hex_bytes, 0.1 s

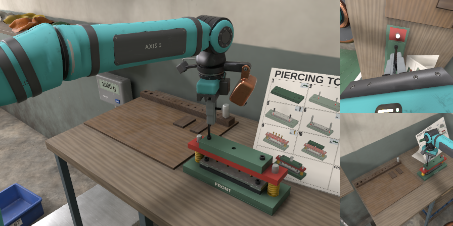R 87 395 738, 0 100 -1, 36 1 93, 6. Base. Camera 572, -3 45 89, 100 6 0

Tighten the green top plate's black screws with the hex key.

8008008007F77FE86EFFF800800800
